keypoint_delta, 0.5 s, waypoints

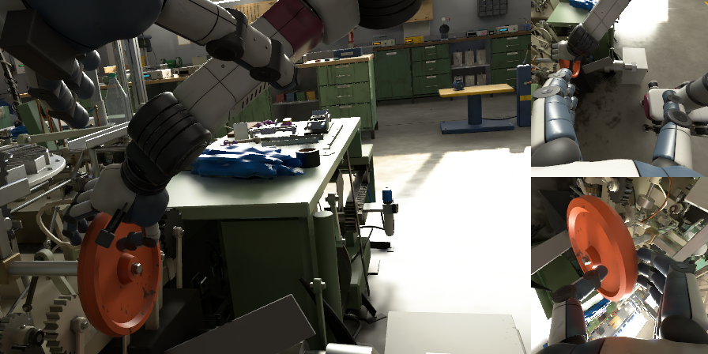R -254 234 716, -58 64 50, -78 -61 -13, 42, tips 0 -27 143, 23 33 147, 0 33 147, -23 32 147. L -65 14 362, 23 54 81, 96 4 -29, 126, tips 0 76 145, 23 -74 147, 0 -74 147, -23 -74 147. Camera 1132, -3 24 97, 99 12 0

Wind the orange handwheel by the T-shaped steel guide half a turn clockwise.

R517483558465510427496519453t500530488i500480495m500480496r500479495 L500499501501501499501501499
